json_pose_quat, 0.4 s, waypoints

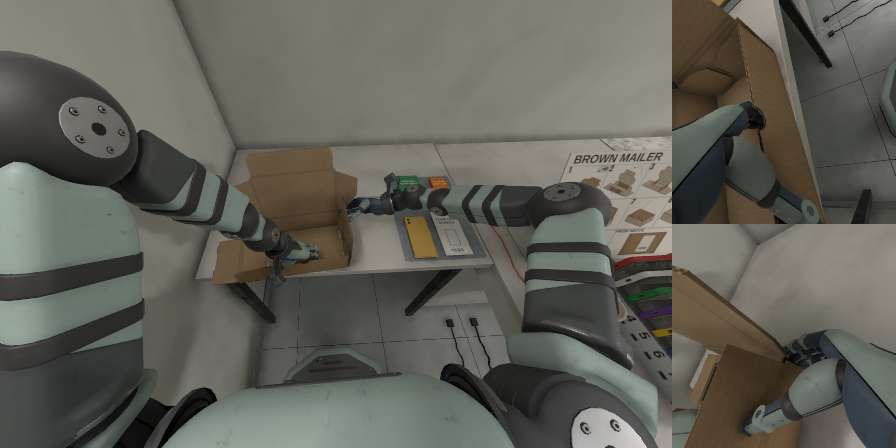R 519 -61 828, -43 89 -15, 79 30 -53, 78, tips 12 -6 105, 18 84 105, 3 86 105, -11 87 102. L 385 85 773, -14 29 -95, -49 81 32, 81, tips 12 31 89, 18 -110 89, 3 -111 91, -10 -111 88. Base. Head -5 54. Camera 125 -8 1339, 58 -5 -81, -8 -100 0
{"right": {"position": [0.519, -0.061, 0.828], "rotation": [0.628, -0.565, -0.503, -0.180], "gripper": 0.078, "thumb": [0.012, -0.006, 0.105], "index": [0.018, 0.084, 0.105], "middle": [0.003, 0.086, 0.105], "ring": [-0.011, 0.087, 0.102]}, "left": {"position": [0.385, 0.085, 0.773], "rotation": [0.031, 0.262, -0.951, -0.162], "gripper": 0.081, "thumb": [0.012, 0.031, 0.089], "index": [0.018, -0.110, 0.089], "middle": [0.003, -0.111, 0.091], "ring": [-0.010, -0.111, 0.088]}, "base": [0.000, 0.000, 0.000], "head": [-0.080, 0.948]}

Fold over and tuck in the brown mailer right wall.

{"right": {"position": [0.520, -0.054, 0.828], "rotation": [0.627, -0.584, -0.477, -0.197], "gripper": 0.073, "thumb": [0.012, -0.003, 0.106], "index": [0.018, 0.081, 0.106], "middle": [0.004, 0.083, 0.105], "ring": [-0.011, 0.084, 0.102]}, "left": {"position": [0.380, 0.091, 0.763], "rotation": [0.045, 0.255, -0.948, -0.185], "thumb": [0.010, 0.030, 0.089], "middle": [0.006, -0.103, 0.097], "ring": [-0.010, -0.111, 0.087]}}
